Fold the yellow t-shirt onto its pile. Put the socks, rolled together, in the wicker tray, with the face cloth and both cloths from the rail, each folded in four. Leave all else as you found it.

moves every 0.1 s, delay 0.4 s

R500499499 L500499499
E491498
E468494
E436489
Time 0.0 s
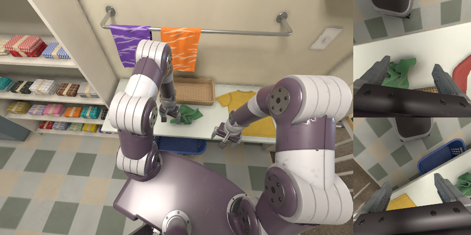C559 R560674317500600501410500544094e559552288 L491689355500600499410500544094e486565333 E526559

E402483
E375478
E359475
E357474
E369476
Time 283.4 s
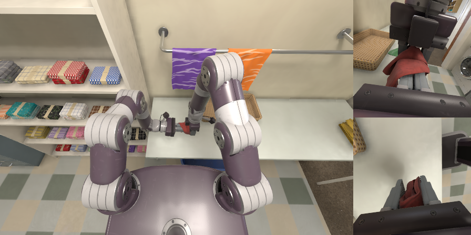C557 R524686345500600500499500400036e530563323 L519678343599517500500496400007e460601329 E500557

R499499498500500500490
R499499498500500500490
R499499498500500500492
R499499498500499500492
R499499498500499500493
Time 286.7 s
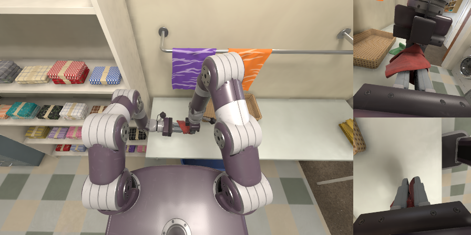C557 R524686345500600500499500400014e530562323 L515678343599517500501497400017e457600329 E500557

L499499499
hold
hold
hold
hold
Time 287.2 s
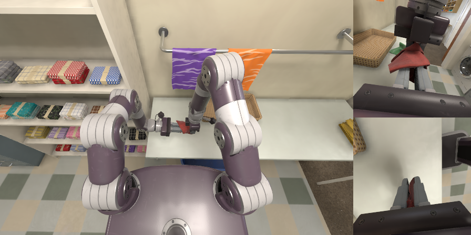C557 R524686345500600500499500400014e531562323 L513677343599517500501496400017e455600329 E500557

L498499499500500500497
L495499499
L493499499
L493499499
L493499499
L493500499
L492501499
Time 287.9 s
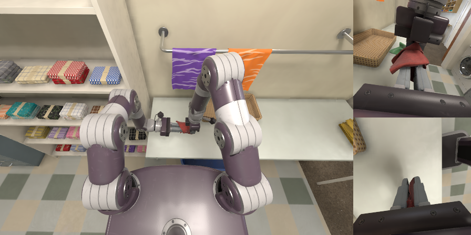C557 R524686345500600500499500400014e530562323 L512677343599517500501496400014e454600329 E500557

L492503499
L491505499
L490506499
L489506499
L489504499500500501505
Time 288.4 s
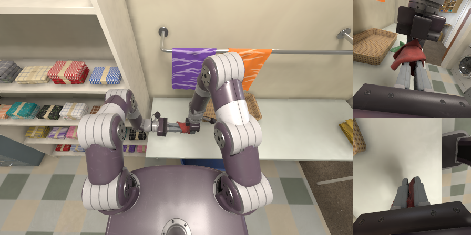C557 R524686345500600500499500400014e531562323 L508677343599517500501496400014e451600329 E500557

L488502499498500501500
L487500498495499501506
L486499496494499502500
L485499495494499502505
L484498494494499502500
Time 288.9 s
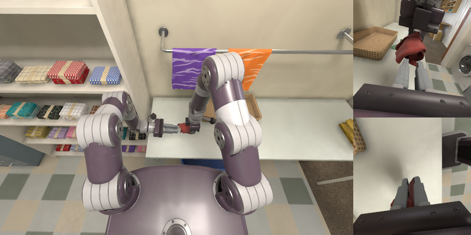C557 R524686345500600500499500400014e531562323 L502681343599517500501496400019e447603329 E500557

L485497494494499502500
L491498496
hold
hold
L501499499
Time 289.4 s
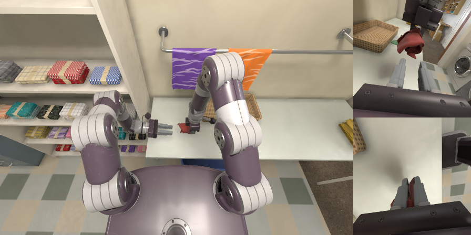C557 R524686345500600500499500400014e531562323 L495680342598520500503486401030e440602328 E500557

hold
hold
R507501503504500500500
R514502508507500500500
R516502510508500500500
R514501510508500501500
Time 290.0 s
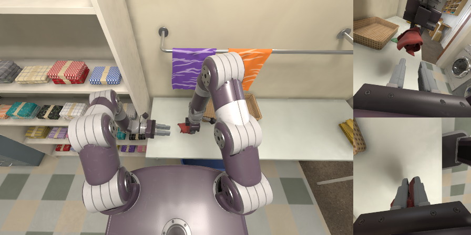C557 R524686345500600500499500400014e531562323 L492680341598521500503483401030e438601327 E500557

R512501510507500501500
R514502513508500500500
R517502516510501500500
R519503516511501500500
R521503517511500500500
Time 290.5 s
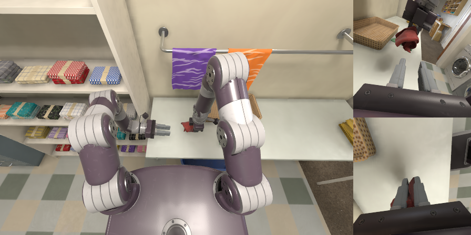C557 R530688349499599510499510401014e534563324 L492680341598521500503483401030e438601327 E500557

R520503518510500500500
R519503520510500500500
R520503521510500500500
R521502522510500500500
R522502523510501500500
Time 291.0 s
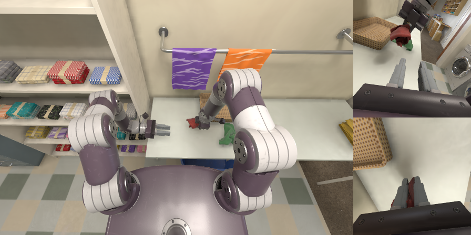C557 R538689358497597526499526403014e543569316 L492680341598521500503483401030e438601328 E500557

R523503526510501499500
R525503530510500499500
R527502533510500499500
R527502535510501499500
R526503535510501498500
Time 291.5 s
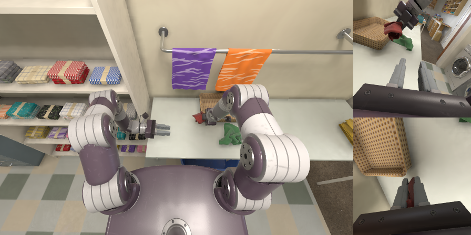C557 R549691369497591542498542409014e550578311 L492680341598521500503483401030e438601328 E500557

R525503535511501498500
R522504534511501499500
R518504531510500499500
R514505528510500499500
R509507524507501499500
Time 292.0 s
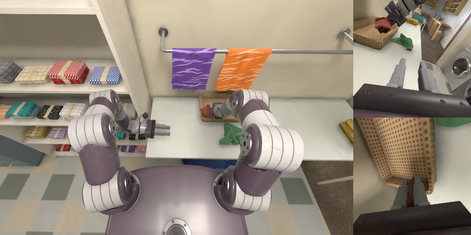C557 R562693387498582557499557418013e557588315 L492680341598521500503483401030e438601327 E500557

R506508521
R504509519
R504511519501500500500
R504513518
R504514516
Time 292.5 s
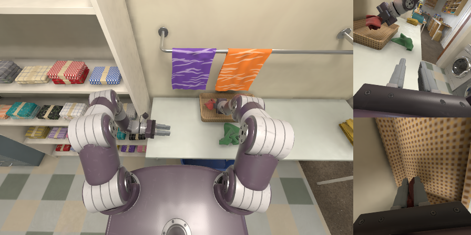C557 R571697403500572569499569428013e561600320 L492680341598521500503483401030e438601327 E500557

R503514514
R502515513502501500500
R501516512
R500516510
R500510505e499520499
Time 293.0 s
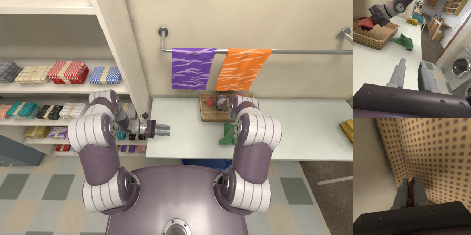C557 R573703413500572569500569428013e563609327 L492680341598521500503483401030e438601327 E500557

hold
hold
R499500498
hold
hold
